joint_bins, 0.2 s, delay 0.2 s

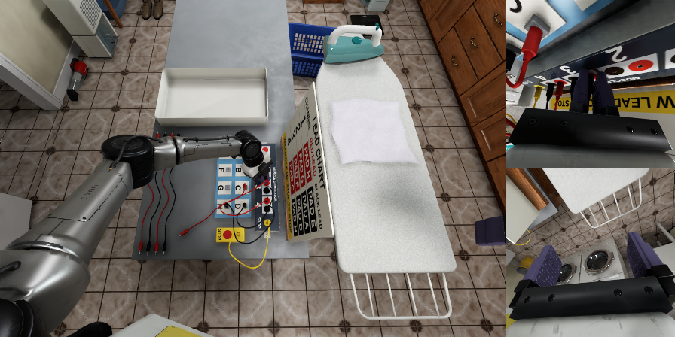R joints -13 116 11 131 108 -71 43, 355 -376 477, 0 0 -100, 0 -100 0, 94. L joints 53 22 -91 70 91 -56 -78, 480 60 62, -21 -41 -89, 89 -46 0, 10. Torso joints 626. Head 17 69. Camera 213 17 849, 34 11 -93, 30 -96 0

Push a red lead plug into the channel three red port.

128 128 128 128 128 128 128 255 128 128 128 128 128 128 128 69 128 128 128
